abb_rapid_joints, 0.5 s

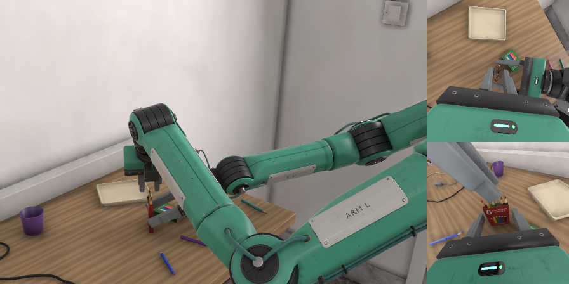R joints 54 -16 -71 49 -162 24 31, 706 333 839, 60 68 -42, 75 -67 0, 64. L joints 44 40 -27 86 -118 86 -21, 711 338 912, 35 -31 -89, -67 -75 0, 22. Torso joints 623. Camera 9 1065 1448, 54 -74 -39, -80 -60 4
T_ROB_R: MoveAbsJ [54.0,-15.8,-71.3,48.9,-162.0,23.8,30.8], vmax, fine, tool0;
T_ROB_R: g_MoveTo 64.0;
T_ROB_L: MoveAbsJ [44.5,40.1,-27.4,86.2,-118.0,85.9,-20.8], vmax, fine, tool0;
T_ROB_L: g_MoveTo 22.2;
Set_torso [623.3];

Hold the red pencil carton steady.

T_ROB_R: MoveAbsJ [54.9,-17.7,-71.7,44.8,-160.6,21.7,29.8], vmax, fine, tool0;
T_ROB_L: MoveAbsJ [45.4,40.5,-27.1,86.9,-117.5,86.6,-20.2], vmax, fine, tool0;
